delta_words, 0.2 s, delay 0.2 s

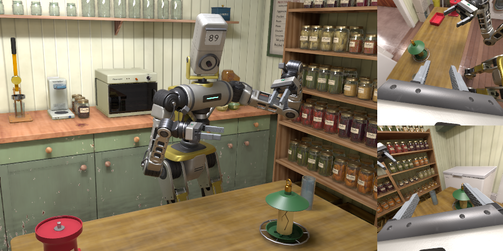R 125 398 1390, 98 3 -18, -18 -4 -98, 110. L 380 310 1587, -46 65 -61, -60 27 75, 48. Base. Camera 717, 1 26 97, 100 -2 0

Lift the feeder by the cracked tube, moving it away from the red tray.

R right 53 down 81 near 37 cw 12 tipright 1 L left 31 down 52 near 58 tipaway 13 cw 3 tipright 12 B500500500
